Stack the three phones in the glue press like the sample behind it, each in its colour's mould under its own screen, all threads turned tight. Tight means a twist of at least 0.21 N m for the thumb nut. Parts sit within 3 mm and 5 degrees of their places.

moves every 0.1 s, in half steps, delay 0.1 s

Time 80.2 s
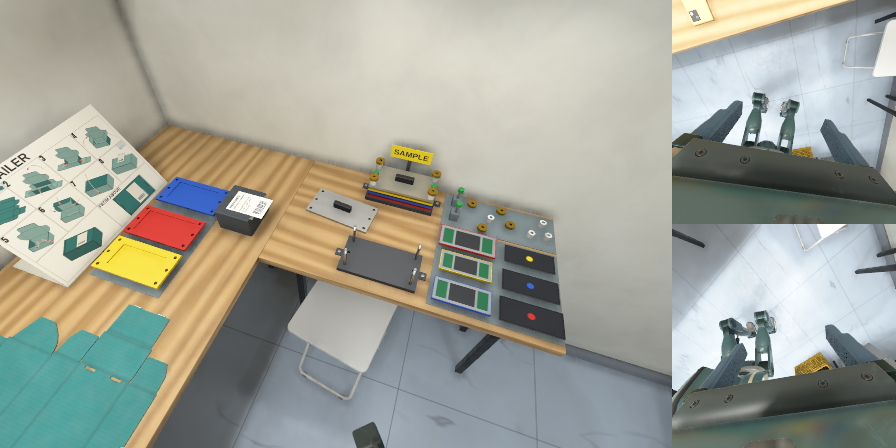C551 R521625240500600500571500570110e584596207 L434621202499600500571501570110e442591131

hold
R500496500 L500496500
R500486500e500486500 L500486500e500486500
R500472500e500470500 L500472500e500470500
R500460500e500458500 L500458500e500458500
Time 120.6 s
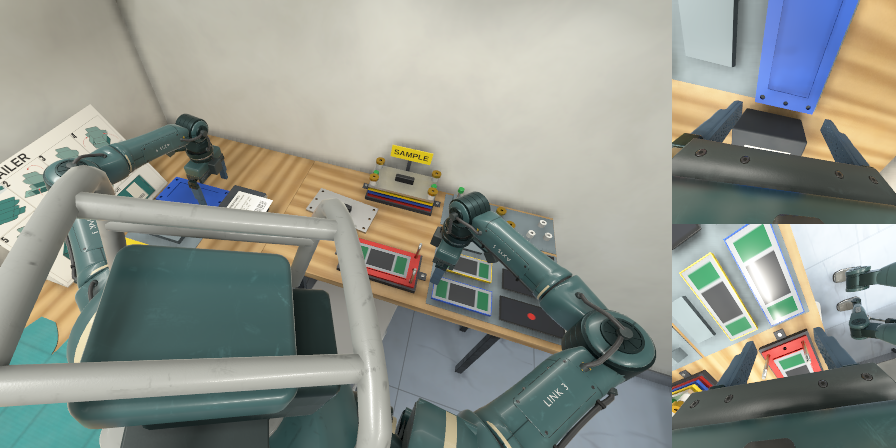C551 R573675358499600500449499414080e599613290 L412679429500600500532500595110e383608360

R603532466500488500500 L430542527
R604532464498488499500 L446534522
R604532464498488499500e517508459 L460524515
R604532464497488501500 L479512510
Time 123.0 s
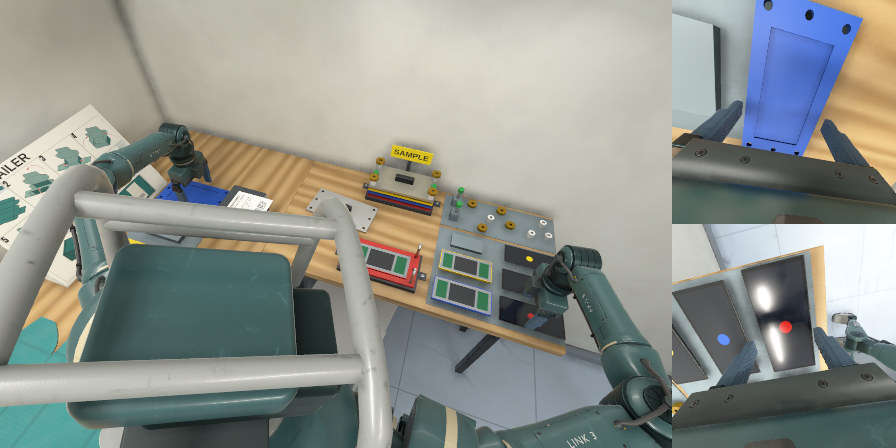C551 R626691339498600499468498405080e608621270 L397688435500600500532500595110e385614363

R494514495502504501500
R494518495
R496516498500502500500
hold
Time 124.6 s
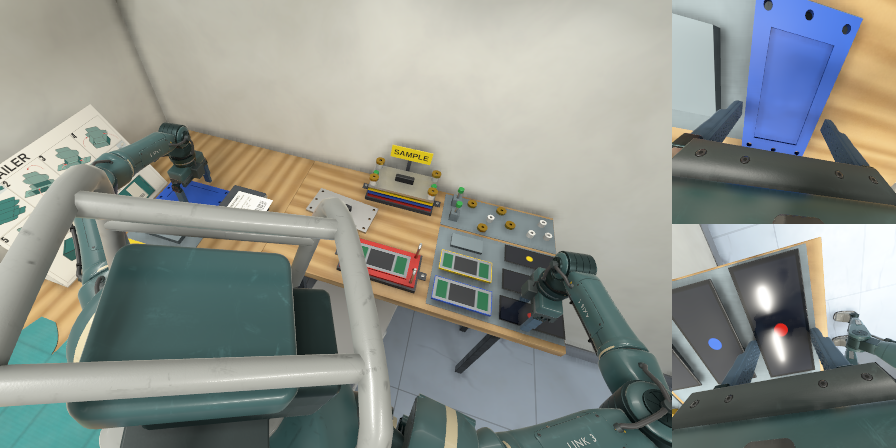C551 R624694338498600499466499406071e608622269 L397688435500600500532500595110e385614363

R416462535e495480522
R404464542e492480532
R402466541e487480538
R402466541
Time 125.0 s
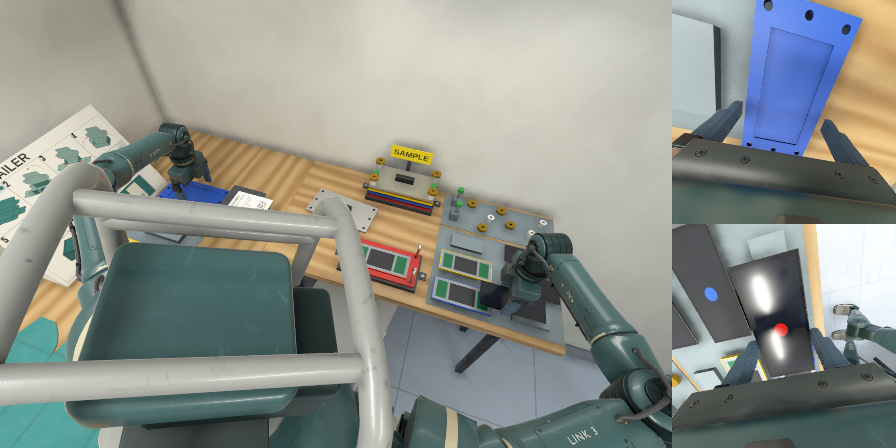C551 R609685345499600500466499406071e607618273 L397688435500600500532500595110e385614363

R401464543
R401464543
R399466542
R400472540
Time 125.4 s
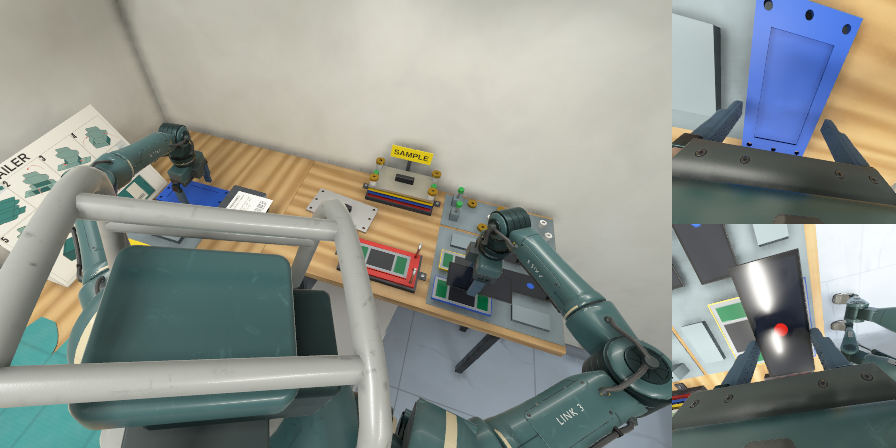C551 R591679353498600499466499406071e603615283 L397688435500600500532500595110e385614362

R399478542
R398486544501500498500
R397494546
R396498545
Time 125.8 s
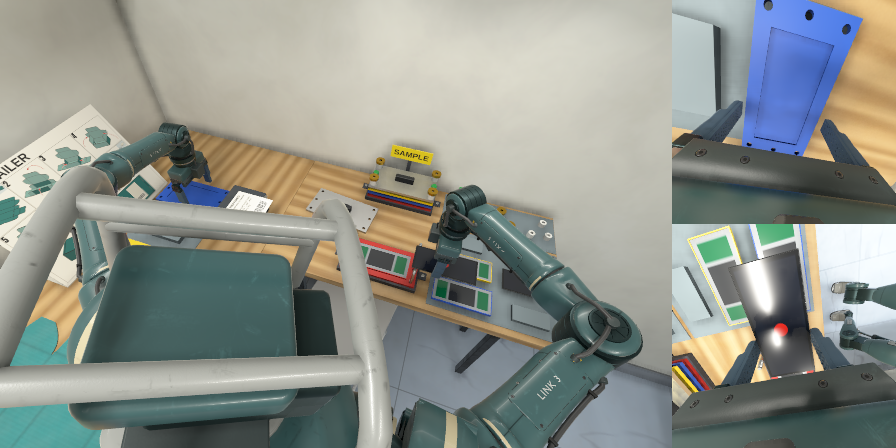C551 R567673363499600499466498406071e595613296 L397688435500600500532500595110e385614362

R396500543e441496562
R399500542e436494559
R405502541
R423506532
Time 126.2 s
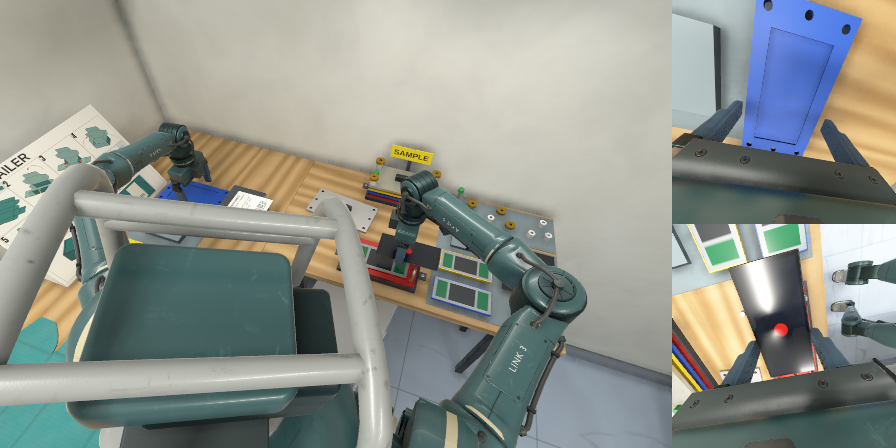C551 R545673373499600499466498406071e583612310 L397688435500600500532500595110e385614363

R446508522
R472506510
hold
hold
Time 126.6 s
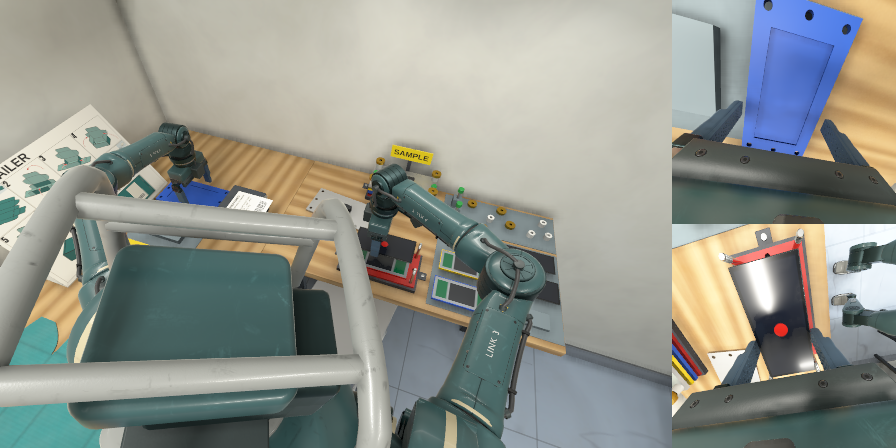C551 R533674378499600499466499406071e573613317 L397688435500600500532500595110e385614362

hold
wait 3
R500516500500498500500
R498534499
R497548501501498503500
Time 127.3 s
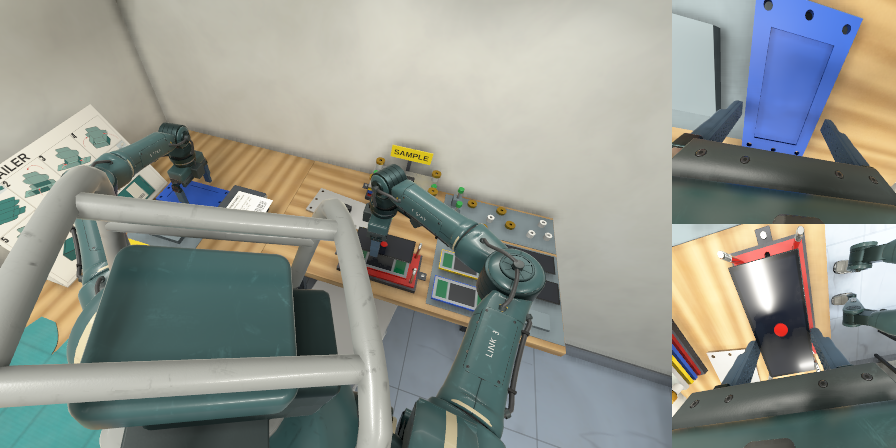C551 R533675378499600499466499406071e573614317 L397688435500600500532500595110e385614362

R499554502
R500554500
R498546499
R498528499
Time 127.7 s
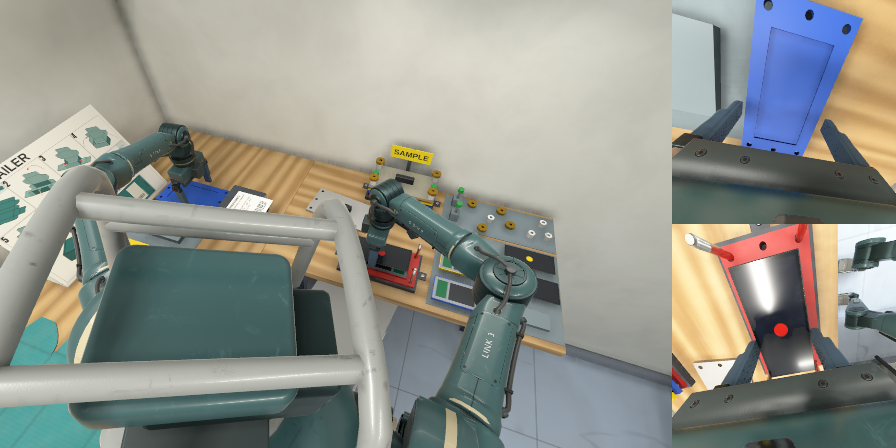C551 R533686378498600499467498406071e573620317 L397688435500600500532500595110e385614362

hold
hold
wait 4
R502502501
R504506502
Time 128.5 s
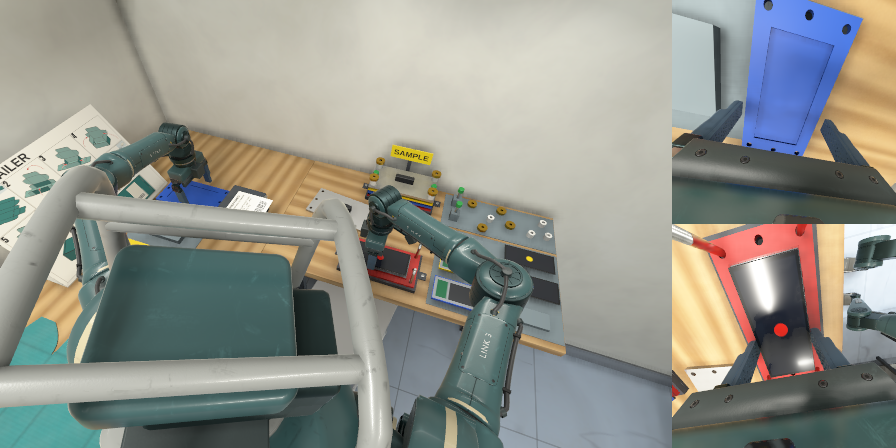C551 R533690378498600499467499406071e573622317 L397688435500600500532500595110e385614362

R503508499
R501506498
R500504500
R500504500
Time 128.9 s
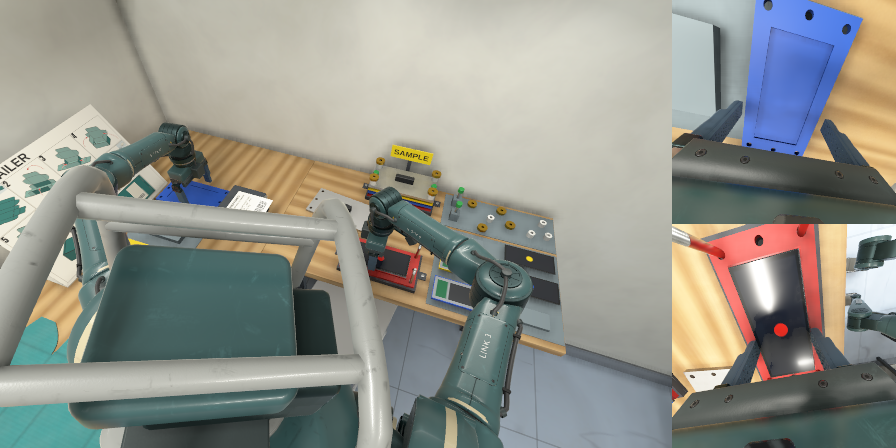C551 R533691378498600499467499406071e573622317 L397688435500600500532500595110e385614362

hold
hold
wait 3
R500500500501502498510
R500500500501502498509
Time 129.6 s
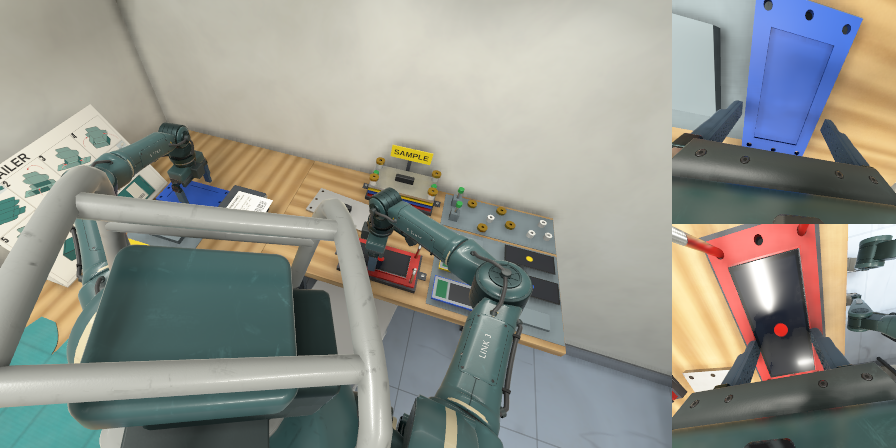C551 R533692378498600499467499406071e573623317 L397688435500600500532500595110e385614362

R499500502500500500500
hold
R500500500
hold
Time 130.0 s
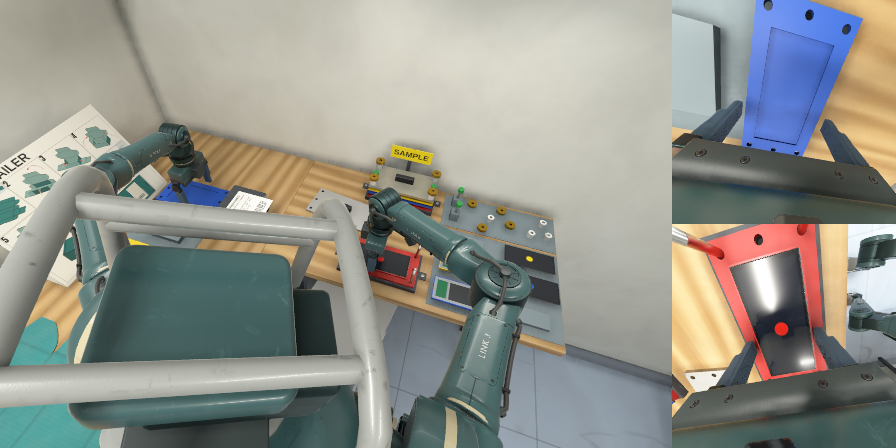C551 R533692378499600499466499406080e573622317 L397688435500600500532500595110e385614362

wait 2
L500502500
L501508498
L499512497501502498500
L499512497
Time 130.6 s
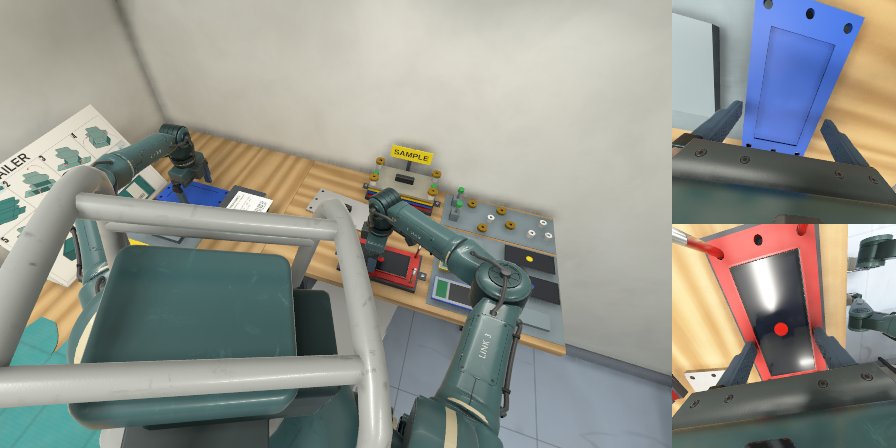C551 R533692378499600499466499406080e573622317 L397689434500600500532500595110e385615362

L498510499
L502510501
L502510501
L500510500
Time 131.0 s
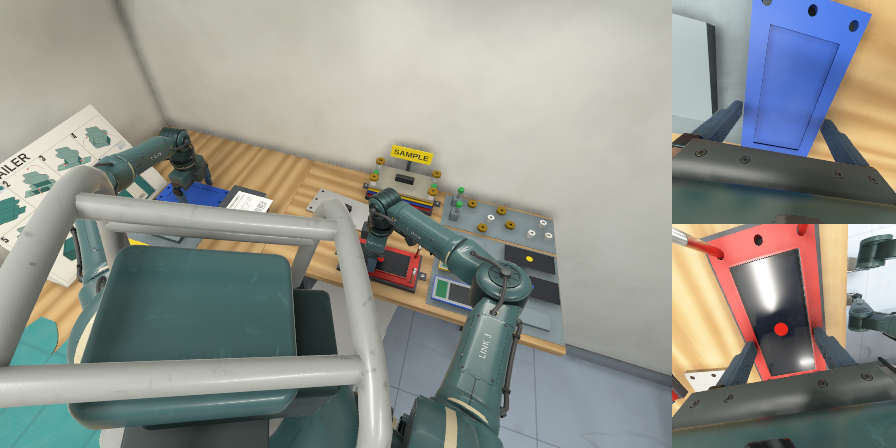C551 R533692378499600499466499406080e573622317 L397691434500600500532500595110e385616362

hold
L500502500
hold
hold
L500500500500500500489
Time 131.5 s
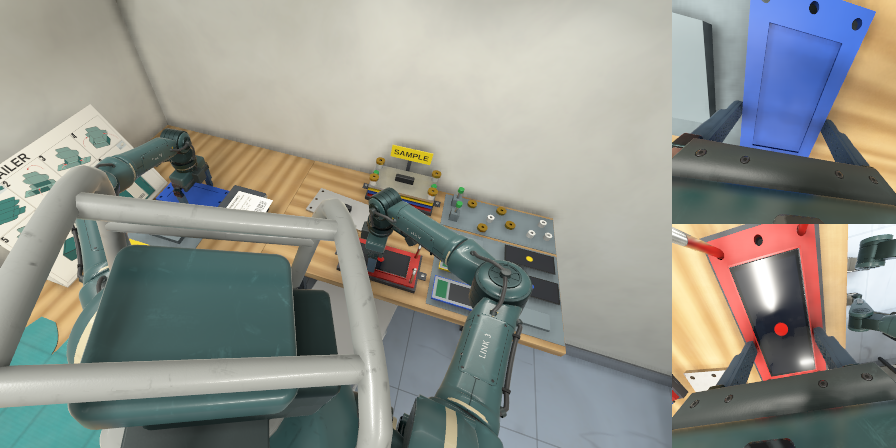C551 R533692378499600499466499406080e573622317 L397693434500600500532499595110e385616363

hold
hold
hold
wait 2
R503478495 L501476498
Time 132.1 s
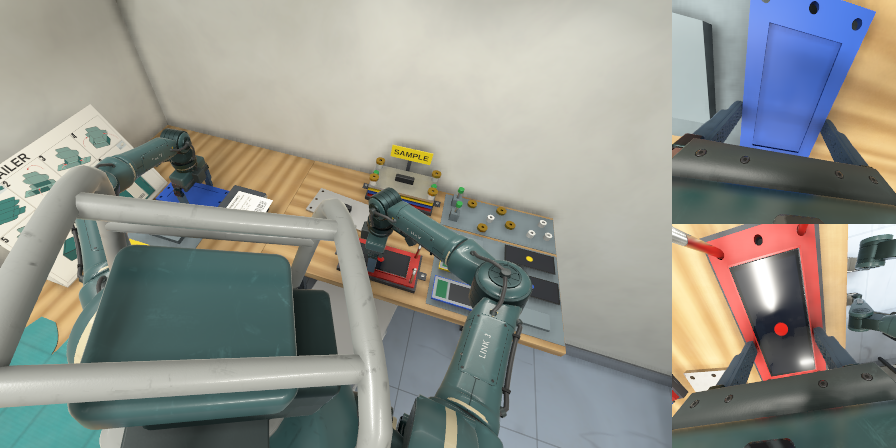C551 R533692378499600499466499406080e573622317 L397693434500600500532499595107e385616363

R507456486 L504448497
R522444466 L512420495
R535446446498500499500 L523408490
R544448428 L550418478
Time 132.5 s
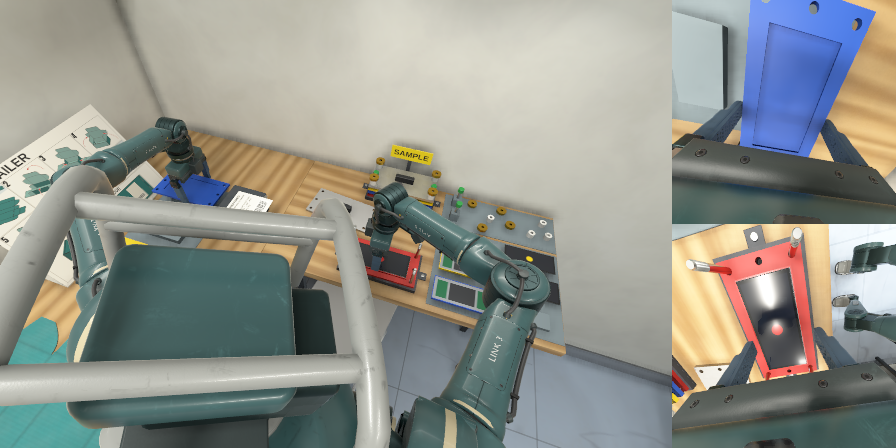C551 R536683373499600500466499406080e577618314 L398681433501600501532499595107e383613361

R550448418 L572438465
R554452413501498498500 L589466458
R556458410 L597486456
R557468408e560478414 L599500452e511488506
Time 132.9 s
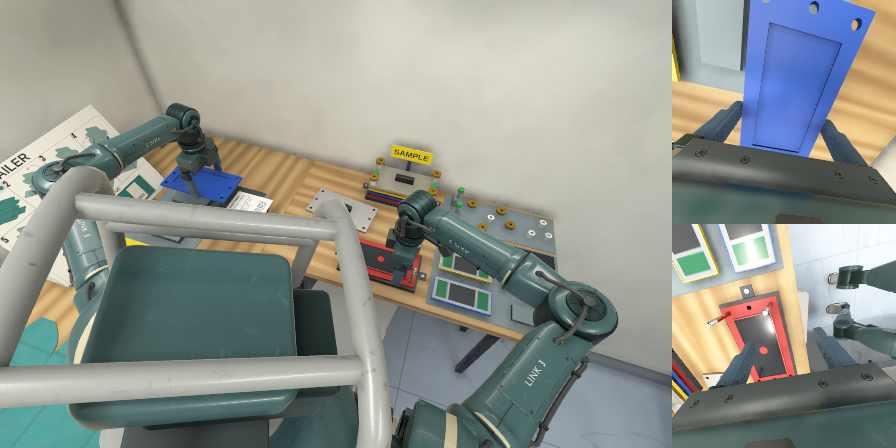C551 R546672356500600500467500405080e591612301 L414670426500600501532499595107e380608358

R558474406e554482409 L599500452e516482508
R559480404498500499500 L599498452e520486513
R559484404 L601498453e528490519
R558486406 L601500453e533486519
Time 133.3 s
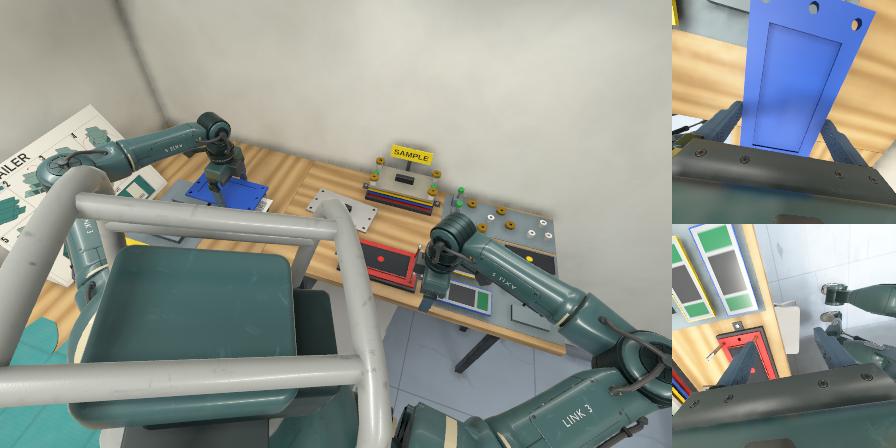C551 R558667336500600500468500405080e603609281 L435670416500600501532499595107e383605360

R553488410498500499500 L598498454
R544490428 L598496454
R531492449 L599496452
R517496473 L599498452
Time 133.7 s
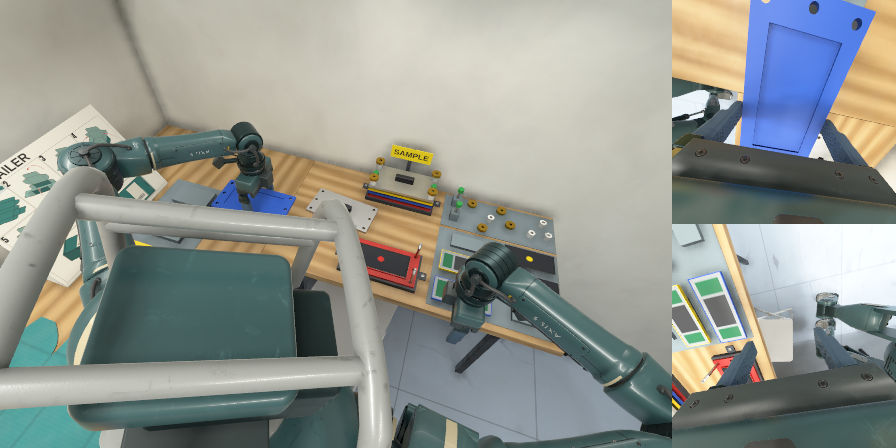C551 R567664319500600500468500405080e609610260 L455669406500600501532499595107e391602365

L598498454498502499500
L598500454e571484523
L600498455e578482520
L599496452e579484516
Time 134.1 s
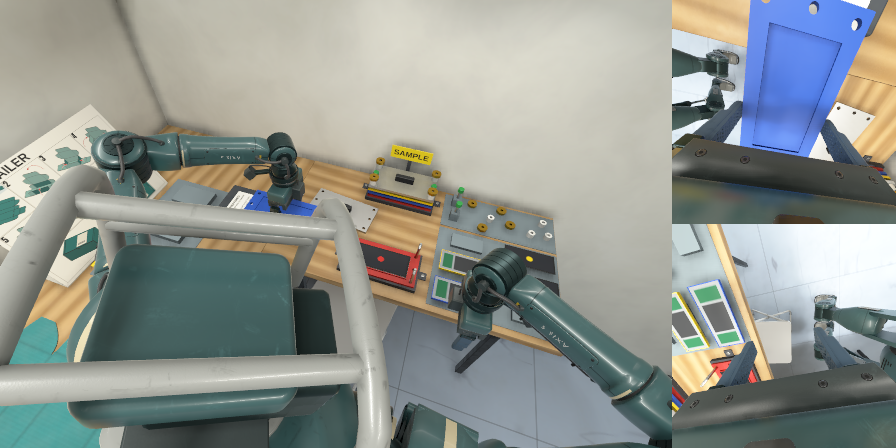C551 R568664317500600500468500405080e610611255 L474669397500600500533500594107e405600370

L599496452e583490514
L598498454e585492510
L598500454e589496506
L599498452e592496501
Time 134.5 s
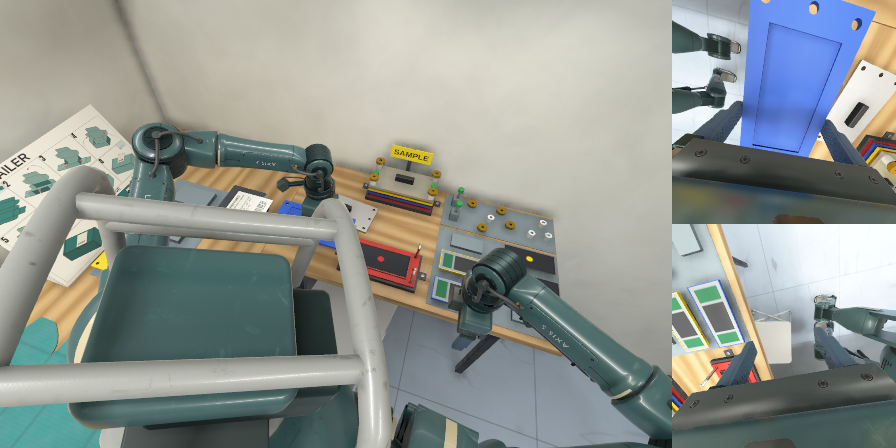C551 R568664317500600500468500405080e610611256 L497669386500600500533500594107e422597373

L599498452
L598496454
L598498454
L598498454
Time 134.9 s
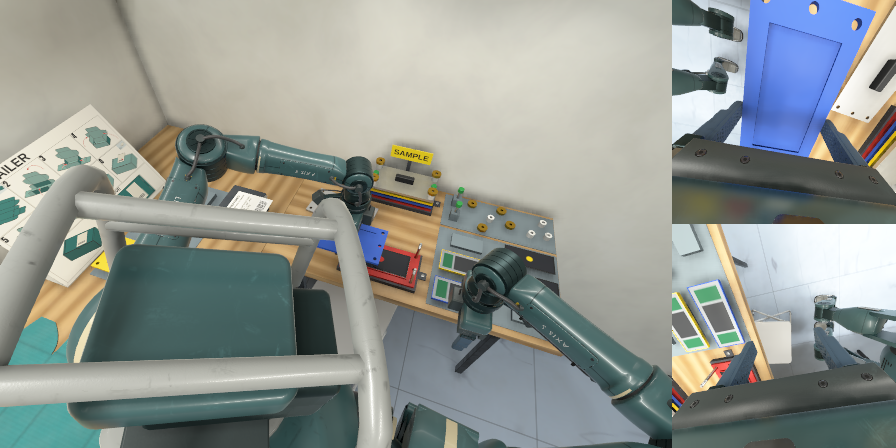C551 R568664317500600500468500405080e610610256 L518669376500600500533500594107e442597372

L596498453
L585504458
L569508466
L545520478
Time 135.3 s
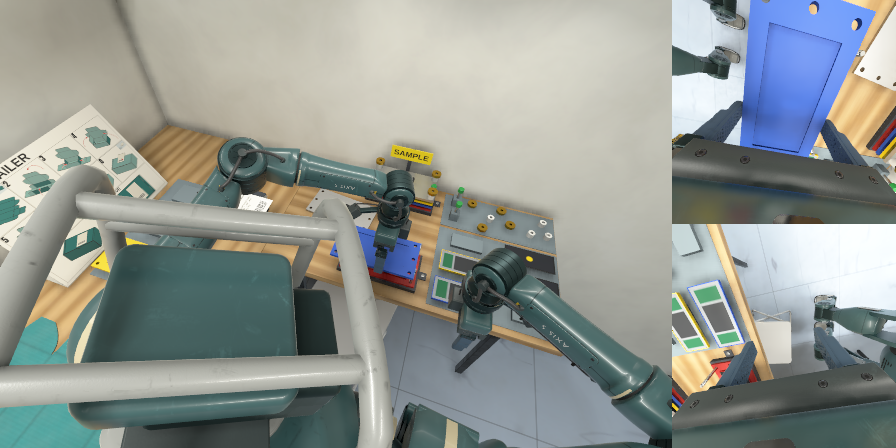C551 R569664317500600500468500405080e610610256 L537669366500600500533500594107e461600366

L526526489
L510520498
hold
hold
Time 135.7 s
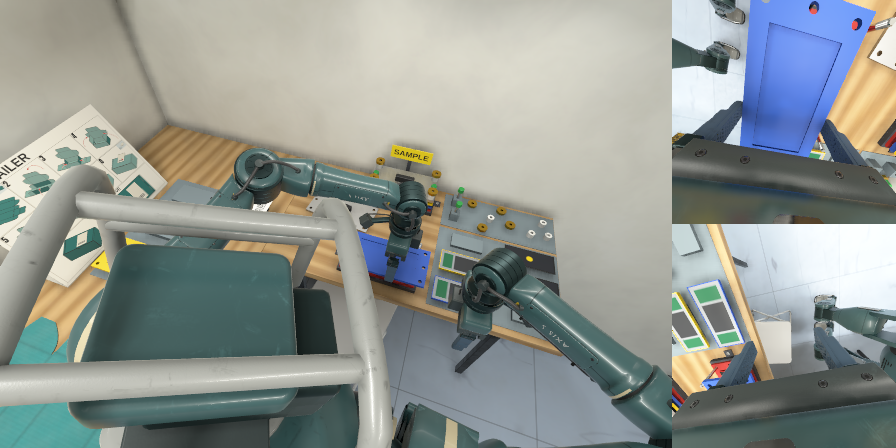C551 R568664317500600500468500405080e610610256 L542674364500600500533500594107e468603364

hold
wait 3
L500500513
L500500530
L499502540
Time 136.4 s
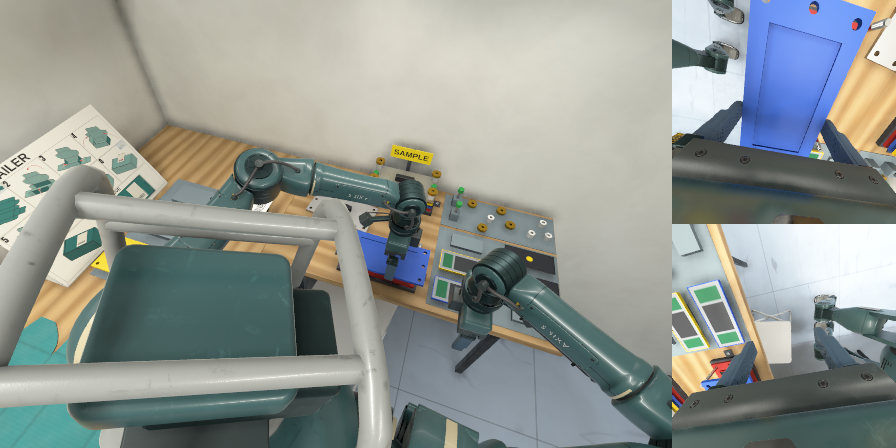C551 R568664317500600500468500405080e610610256 L542673366501600500533500594107e467603364

L499502540502500501500
L498504535
L498506526
L499504515
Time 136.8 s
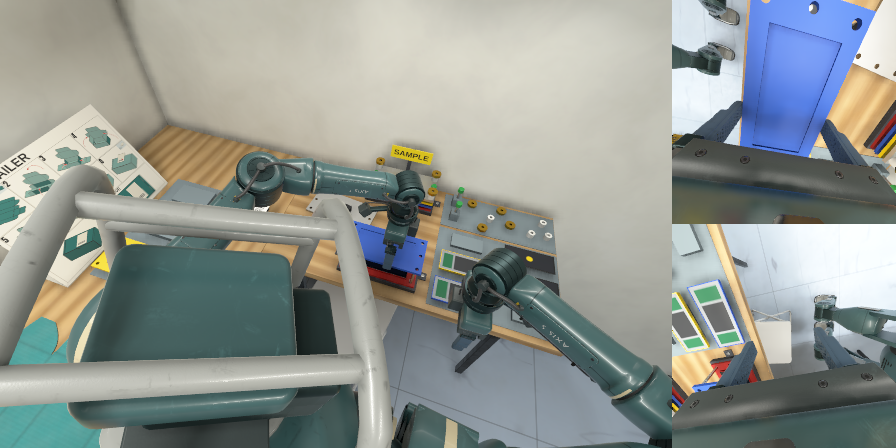C551 R568664317500600500468500405080e610610256 L542674374500600500533500594107e468605364

hold
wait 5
L501500498
L503500499
L502502501500498500500
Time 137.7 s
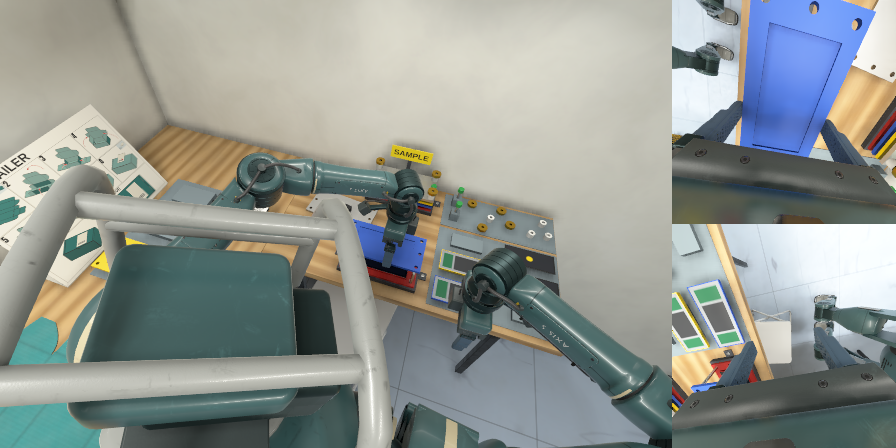C551 R568664317500600500468500405080e610610256 L542675375500600500533500594107e468606364

L500506500
L500510500
L500512500
L500512500
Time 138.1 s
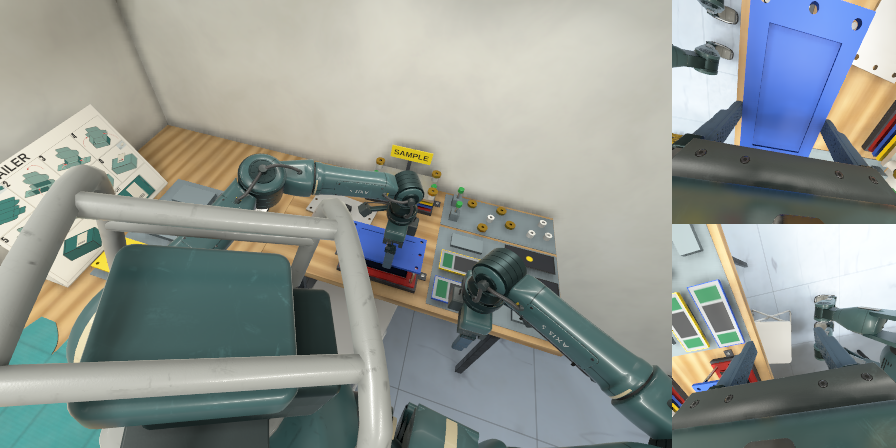C551 R568664317500600500468500405080e610610256 L542676375500600500532500595107e468607364

L500510500
L500510500
L500510500
L500508500
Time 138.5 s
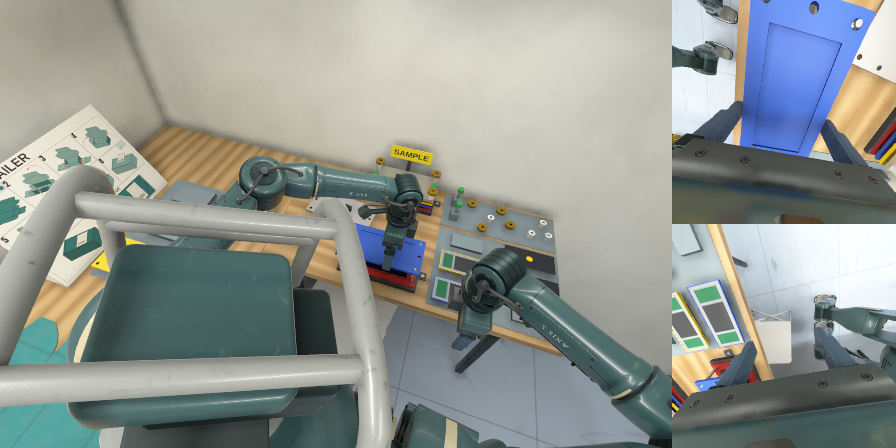C551 R568664317500600500468500405080e610610256 L542678375500600500532500595107e469608364

L500504500
hold
hold
hold
